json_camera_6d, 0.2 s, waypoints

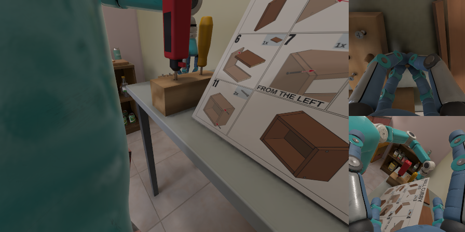R 267 -201 -155, -81 -26 53, 58 -21 78, 126, tips 0 -73 123, 72 0 123, 0 72 123, -72 0 123. L 43 -147 473, 0 84 54, 26 -52 81, 1, tips 0 6 123, 5 0 122, 0 -8 124, -10 0 123. Base. Head 60 33. Camera 159, 0 -84 -54
{"right": {"position": [0.267, -0.201, -0.155], "rotation": [0.092, -0.943, -0.321, 0.584, -0.210, 0.784], "gripper": 0.126, "thumb": [0.000, -0.073, 0.123], "index": [0.072, 0.000, 0.123], "middle": [0.000, 0.072, 0.123], "ring": [-0.072, 0.000, 0.123]}, "left": {"position": [0.043, -0.147, 0.473], "rotation": [-0.966, -0.137, 0.221, 0.259, -0.523, 0.812], "gripper": 0.001, "thumb": [0.000, 0.006, 0.123], "index": [0.005, 0.000, 0.122], "middle": [0.000, -0.008, 0.124], "ring": [-0.010, 0.000, 0.123]}, "base": [0.000, 0.000, 0.000], "head": [1.040, 0.569]}

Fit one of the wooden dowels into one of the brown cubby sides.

{"right": {"position": [0.267, -0.201, -0.155], "rotation": [0.092, -0.943, -0.321, 0.584, -0.210, 0.784], "gripper": 0.126, "thumb": [0.000, -0.073, 0.123], "index": [0.072, 0.000, 0.123], "middle": [0.000, 0.072, 0.123], "ring": [-0.072, 0.000, 0.123]}, "left": {"position": [0.044, -0.153, 0.469], "rotation": [-0.966, -0.137, 0.221, 0.259, -0.523, 0.812], "gripper": 0.000, "thumb": [0.000, -0.014, 0.108], "index": [-0.018, 0.000, 0.104], "middle": [0.000, 0.022, 0.100], "ring": [0.019, 0.000, 0.101]}, "base": [0.000, 0.000, 0.000], "head": [1.037, 0.570]}
